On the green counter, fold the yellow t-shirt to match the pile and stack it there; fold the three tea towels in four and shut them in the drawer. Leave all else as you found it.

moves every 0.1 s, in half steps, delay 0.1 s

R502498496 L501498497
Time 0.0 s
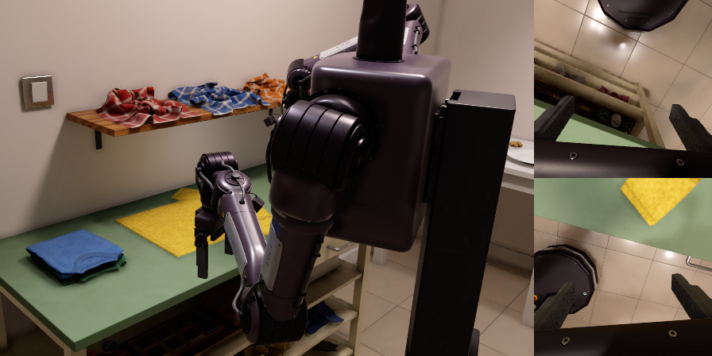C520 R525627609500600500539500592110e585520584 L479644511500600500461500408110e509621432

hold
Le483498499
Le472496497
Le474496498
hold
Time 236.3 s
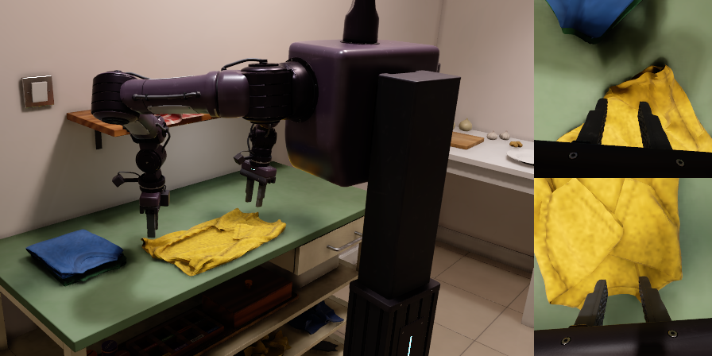C520 R496663647489599496427495568036e565550642 L429662587498600506493494600035e429556517

L501490516502464496500
L500492514502464496500e504502517
L502492513502466496503
L502492513502466496500
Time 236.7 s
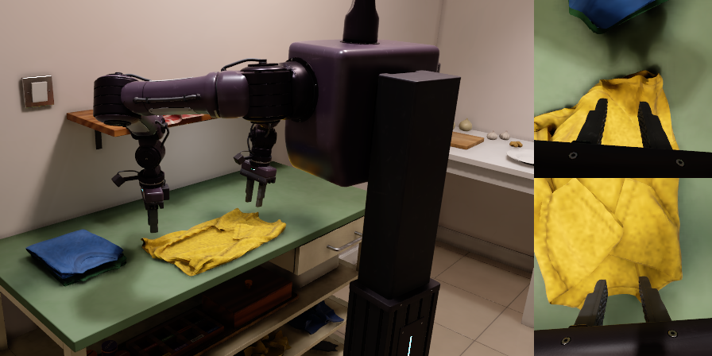C520 R496663647489599496427495568036e565550642 L429660590499600507465493593035e429557519

L502494511502464496504
L501496509503464498500
L502496506503464498500
L502496503501468497500
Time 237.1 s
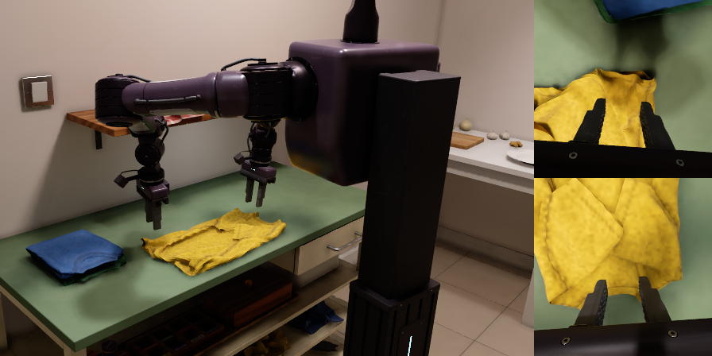C520 R496663647489599496427495568036e565550642 L429659593499600509441492580039e430559519

L503498501501474497500
L503498501502486499500
L502498499
L502498499500500500500
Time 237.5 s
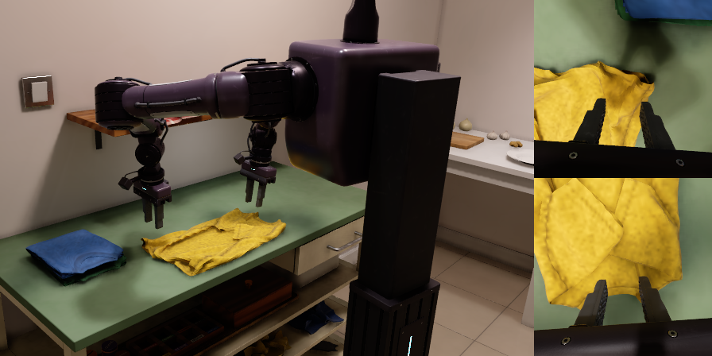C520 R496663647489599496427495568036e565550642 L429659594499599510427493568039e430560519

hold
hold
R499502498 L499500503501500502500
R493504497502500499497 L496504505502500503503
R486510497502500496500 L492510510
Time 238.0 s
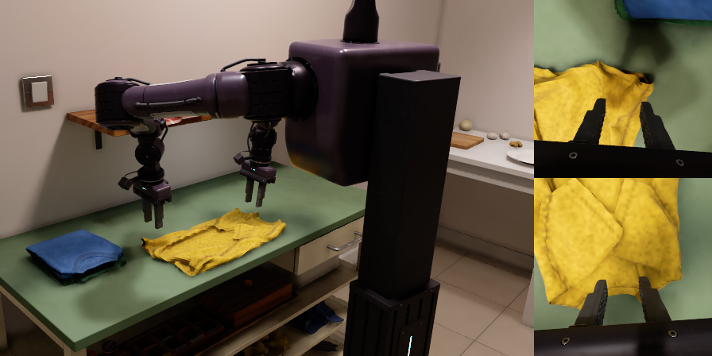C520 R496663647489599496427495568036e565550641 L428659594499599510426492567039e430560519

R481514496 L488516515502500503500
R476518497 L485520517502500503500
R474518498502500499496 L485522517501500504500
R476520497503500498500 L485522517501500504500
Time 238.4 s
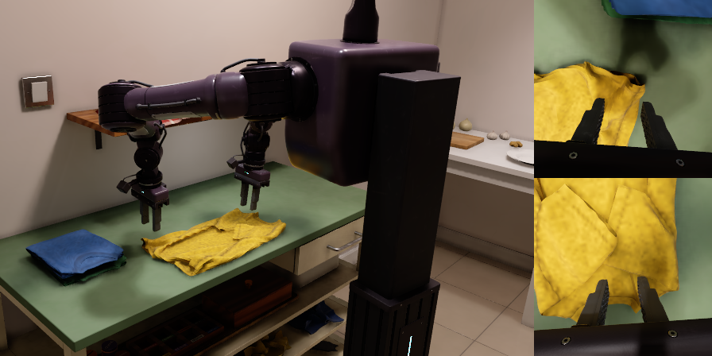C520 R491666647491600497427496568033e559553639 L425663597497599512427490567042e431562522

R478520495503500498500 L487522516503500505500
R483520497501500497500 L489520512
R489516498501500497500 L493518507502500503500
R496514498e486528485 L497518507
